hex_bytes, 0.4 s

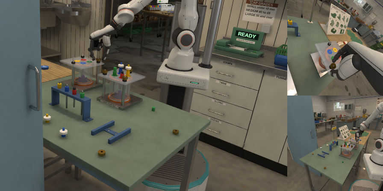R -212 436 1601, 0 100 1, -100 -1 3, 17, tips 16 39 177, 28 91 179, 10 63 99, -14 58 88, -31 58 79. Base. Camera 611, 4 37 93, 99 -11 0

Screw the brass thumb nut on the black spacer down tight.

800800800800800800FFF7CA89E7F78417637EA800800800800800800800800800800800800
